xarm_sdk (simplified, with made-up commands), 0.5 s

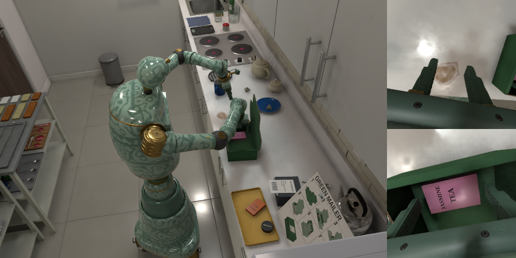R 504 81 44, 2 9 -100, 99 -13 0, 101. L 509 291 157, 26 -4 -96, -13 -99 0, 44. Base. Camera 161 -1229 1273, 5 75 -66, 99 -14 -8
right.set_servo_cartesian([503.6, 80.9, 43.9, 179.7, -5.1, 82.8])
right.set_gripper_position(783)
left.set_servo_cartesian([509.4, 290.8, 156.6, 179.8, -15.5, -7.2])
left.set_gripper_position(339)
base.move(0.0, 0.0, 0.0)

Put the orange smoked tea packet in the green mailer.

right.set_servo_cartesian([476.3, 21.5, 118.4, 179.9, -4.9, 75.6])
left.set_servo_cartesian([509.1, 290.8, 156.7, 179.8, -15.5, -7.2])
base.move(0.0, -0.1, 0.0)
